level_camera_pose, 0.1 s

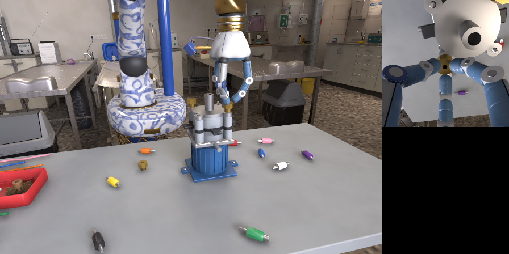R 86 147 571, -1 100 0, 48 0 88, 14, tips 0 -15 147, 13 7 147, -13 8 146. Base. Camera 1160, -1 36 93, 100 3 0
R521537393499600500548500588014t500500500i500500500m500500500 B500500500

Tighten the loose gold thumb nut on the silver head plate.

R521538393499600500565500576014
